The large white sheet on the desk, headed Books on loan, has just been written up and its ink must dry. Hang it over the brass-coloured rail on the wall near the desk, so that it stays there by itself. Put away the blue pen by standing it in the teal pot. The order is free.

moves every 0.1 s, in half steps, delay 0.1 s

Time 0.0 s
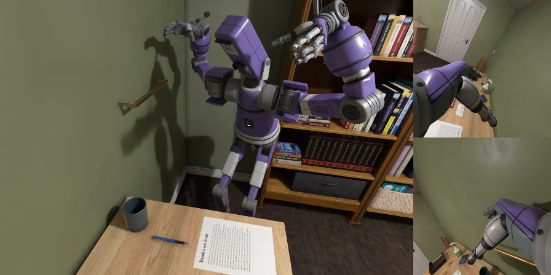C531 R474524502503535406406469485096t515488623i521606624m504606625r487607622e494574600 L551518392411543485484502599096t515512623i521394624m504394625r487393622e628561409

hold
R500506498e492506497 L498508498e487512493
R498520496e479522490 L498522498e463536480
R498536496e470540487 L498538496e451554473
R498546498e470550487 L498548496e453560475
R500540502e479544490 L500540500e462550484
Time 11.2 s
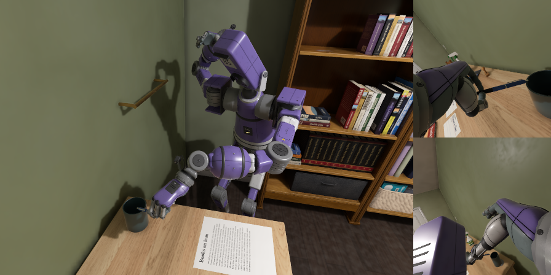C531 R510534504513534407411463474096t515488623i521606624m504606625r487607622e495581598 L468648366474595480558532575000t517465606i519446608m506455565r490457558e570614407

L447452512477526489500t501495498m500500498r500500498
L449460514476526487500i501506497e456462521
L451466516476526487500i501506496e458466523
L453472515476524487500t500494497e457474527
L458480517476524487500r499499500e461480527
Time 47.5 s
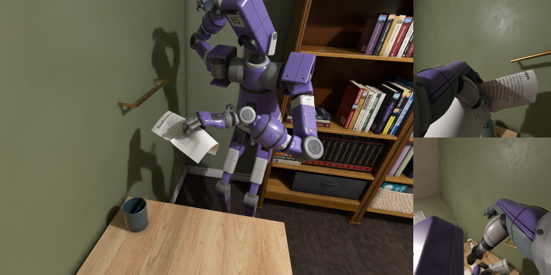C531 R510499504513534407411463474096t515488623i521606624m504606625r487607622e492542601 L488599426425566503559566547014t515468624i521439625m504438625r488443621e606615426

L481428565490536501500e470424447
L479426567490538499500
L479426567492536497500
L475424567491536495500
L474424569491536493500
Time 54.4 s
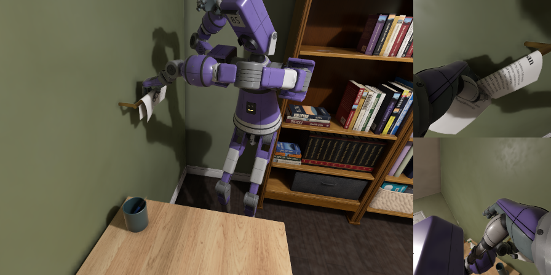C531 R510499504513534407411463474096t515488623i521606624m504606625r487607622e492542601 L442592489483596524595522478000t515460625i522448626m504451627r487453622e541549441

Li498511496
hold
hold
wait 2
Lt502482494m501506497
Lt501493497i499501499m500497499r499492501
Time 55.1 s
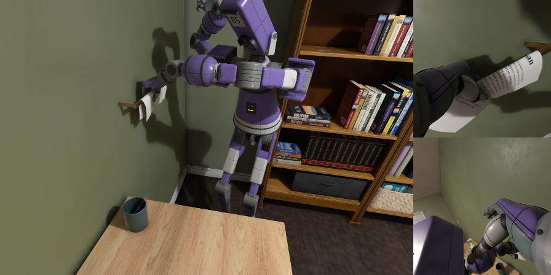C531 R510499504513534407411463474096t515488623i521606624m504606625r487607622e492542601 L442592489483596524595522478000t515460625i522448626m504451627r487453622e541549441

Lt500511499i500485500m500485500r499479502
Lt500523499i499478500m500475499r499475501
Lt500524500m500480500r501479499
Li500487499m500486499r501489498
Li500494499r501495499
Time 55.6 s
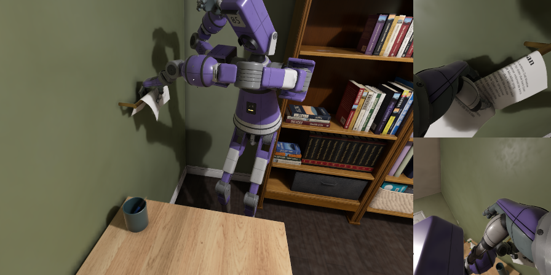C531 R510499504513534407411463474096t515488623i521606624m504606625r487607622e492542601 L442592489483596524595523478035t515478625i521429626m504429626r487428623e541549441

Lt500501500
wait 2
L500498500t500502500i500498500m500498500r500497500
L504486500500500502500t500508500i500492500m500492500r500491500
L510470499500500504500t500511500i500489500m500489500r500489500e511492487
L518450498501500506500e516480482
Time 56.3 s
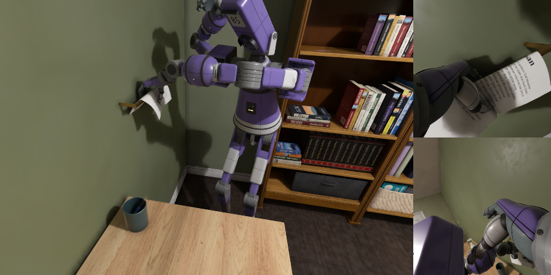C531 R510499504513534407411463474096t515488623i521606624m504606625r487607622e492542601 L442591489482595524595523478051t515486625i521420625m504420625r487419622e541548440

L524434495501500510500e524468477
L531416492503500512500e537452472
L541414487504500514500
L552418476502500516500
L561428467504502516500
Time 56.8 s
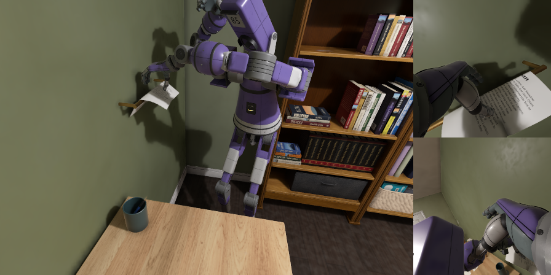C531 R510499504513534407411463474096t515488623i521606624m504606625r487607622e492542601 L448575487475593526593531479068t515494625i521412625m504411625r487411622e550539433

L564440462504502514500
L560450465504500514500e571482456
L547462472503500512500e557488467
L532474480501500506500e536496480
L515488490500500502500e517500490
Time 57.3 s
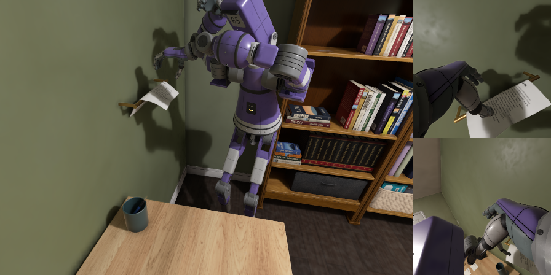C531 R510499504513534407411463474096t515488623i521606624m504606625r487607622e492542601 L463557479461588528587545479068t515495625i521412625m504411625r487411622e568533421

L504498498e508498497
hold
hold
hold
hold
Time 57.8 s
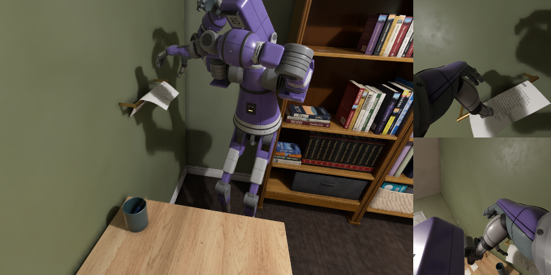C531 R510499504513533407411463474096t515488623i521606624m504606625r487607622e492542601 L466554477459587528586547480068t515495625i521412625m504411625r487411622e571532420

hold
hold
hold
hold
hold
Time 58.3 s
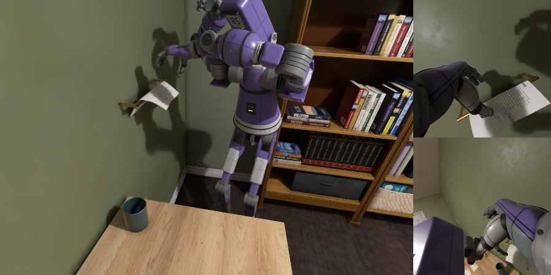C531 R510499504513534407411463474096t515488623i521606624m504606625r487607622e492542601 L466555477460587528586547480068t515495625i521412625m504411625r487411622e571532420

hold
hold
hold
hold
hold
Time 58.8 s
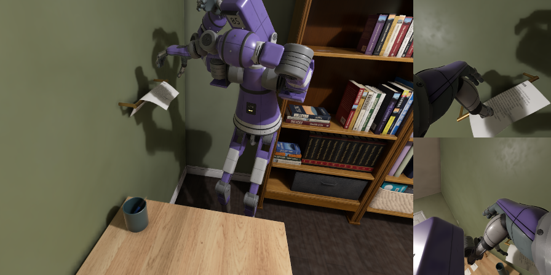C531 R510499504513534407411463474096t515488623i521606624m504606625r487607622e492542601 L466555477460587528586547480068t515495625i521412625m504411625r487411622e570532420

done
